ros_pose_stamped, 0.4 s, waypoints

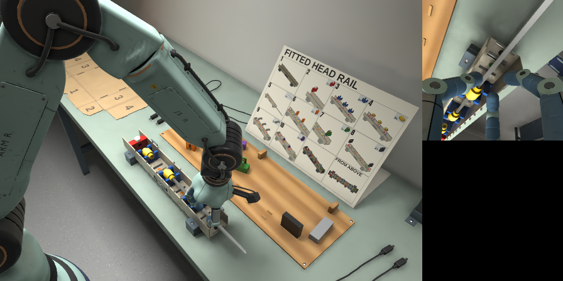R 334 -164 77, 4 20 -98, -99 17 -1, 29, tips 0 -23 146, 22 13 145, -16 10 145. Base. Camera -44 -484 752, 57 46 -67, 61 -79 -2
pose: {position: {x: 0.3338, y: -0.1641, z: 0.0768}, orientation: {x: -0.642, y: 0.760, z: 0.065, w: 0.082}}
gripper: {position: 0.0291}
thumb: {thumb_x: 0.0000, thumb_y: -0.0235, thumb_z: 0.1456}
index: {index_x: 0.0215, index_y: 0.0127, index_z: 0.1453}
middle: {middle_x: -0.0165, middle_y: 0.0097, middle_z: 0.1451}
base: {forward: 0.0000, left: 0.0000, turn_left: 0.000}

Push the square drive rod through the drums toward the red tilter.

pose: {position: {x: 0.3175, y: -0.2482, z: 0.0828}, orientation: {x: -0.713, y: 0.615, z: 0.156, w: 0.298}}
gripper: {position: 0.0225}
thumb: {thumb_x: 0.0000, thumb_y: -0.0217, thumb_z: 0.1463}
index: {index_x: 0.0194, index_y: 0.0108, index_z: 0.1460}
middle: {middle_x: -0.0195, middle_y: 0.0108, middle_z: 0.1463}
base: {forward: 0.0002, left: 0.0000, turn_left: 0.000}
